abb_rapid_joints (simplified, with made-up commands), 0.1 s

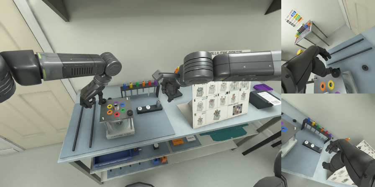R joints 129 58 -118 131 -110 73 -99, 414 -219 1054, 0 0 -100, 100 -9 0, 40, tips 15 19 124, 24 74 125, 7 74 125, -10 40 66, -21 39 60. L joints 110 9 -116 77 101 -108 160, 487 115 998, 0 0 -100, 16 -99 0, 30, tips 11 -25 124, 24 -70 126, 6 -70 125, -10 -40 66, -22 -39 59. Torso joints 305. Base. Head -13 41. Camera 88 -20 1401, 71 -16 -68, -22 -98 1
T_ROB_R: MoveAbsJ [128.7,58.1,-117.9,131.4,-110.1,72.5,-98.9], v10, fine, tool0;
T_ROB_R: g_MoveTo 40.4;
T_ROB_R: Set_thumb [14.6,19.0,124.0];
T_ROB_R: Set_index [23.8,74.3,125.2];
T_ROB_R: Set_middle [6.5,74.5,125.4];
T_ROB_R: Set_ring [-9.8,40.3,66.0];
T_ROB_R: Set_little [-21.1,38.6,59.7];
T_ROB_L: MoveAbsJ [109.6,8.8,-116.0,77.5,101.1,-107.6,160.3], v10, fine, tool0;
T_ROB_L: g_MoveTo 29.8;
T_ROB_L: Set_thumb [10.9,-25.2,124.2];
T_ROB_L: Set_index [24.2,-69.7,125.6];
T_ROB_L: Set_middle [6.0,-70.2,125.1];
T_ROB_L: Set_ring [-10.0,-40.4,65.7];
T_ROB_L: Set_little [-21.7,-39.1,59.1];
Set_torso [305.0];
Set_base [0.0,0.0,0.0];
Set_head [-12.6,41.3];

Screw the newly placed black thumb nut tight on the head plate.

T_ROB_R: MoveAbsJ [128.6,58.3,-118.0,131.4,-110.1,72.4,-99.1], v10, fine, tool0;
T_ROB_R: g_MoveTo 40.6;
T_ROB_R: Set_thumb [14.7,18.8,124.0];
T_ROB_R: Set_index [23.8,74.4,125.2];
T_ROB_R: Set_ring [-9.8,40.2,65.8];
T_ROB_R: Set_little [-20.9,38.6,59.7];
T_ROB_L: MoveAbsJ [108.5,6.7,-116.3,71.5,99.9,-107.9,156.7], v300, fine, tool0;
T_ROB_L: g_MoveTo 27.8;
T_ROB_L: Set_thumb [16.5,-27.5,124.5];
T_ROB_L: Set_index [24.2,-69.8,125.6];
T_ROB_L: Set_middle [6.0,-70.8,125.5];
T_ROB_L: Set_ring [-10.1,-40.5,65.3];
T_ROB_L: Set_little [-21.4,-39.1,59.2];
Set_base [-0.1,0.0,0.0];
Set_head [-12.5,41.3];
